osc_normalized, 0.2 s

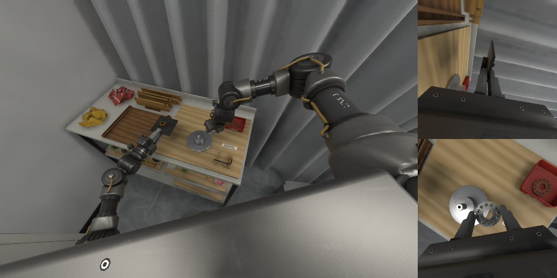R 565 -141 125, 38 8 -92, 23 -97 0, 55. L 607 138 131, 76 -65 0, 0 0 100, 5. Head -13 56. Camera 121 -16 714, 54 -13 -83, -23 -97 0

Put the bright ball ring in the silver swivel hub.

[0.047, 0.261, 0.027, 0.008, 0.002, 0.115, 0.17, 0.000, 0.000, 0.000, 0.000, 0.000, 0.000, 1.00, 0.000, 0.000]
